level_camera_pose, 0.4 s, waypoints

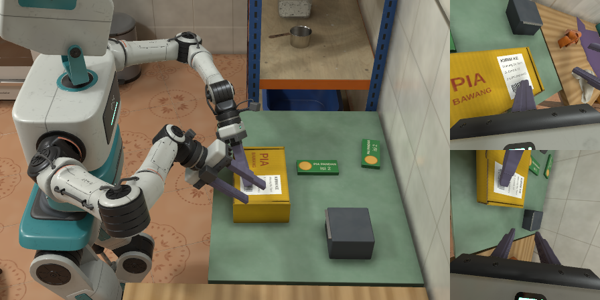R 54 1054 1057, 77 64 -1, 64 -77 0, 54. L 48 1150 1191, 28 76 -59, -21 -55 -81, 0. Base. Camera 2083, -1 66 76, 100 1 0
R514764514577564499564423500054 L512788548528576441479445419000 B500500500

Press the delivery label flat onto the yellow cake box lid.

R514764514576564499564424499082 L512782551527577442479446418000
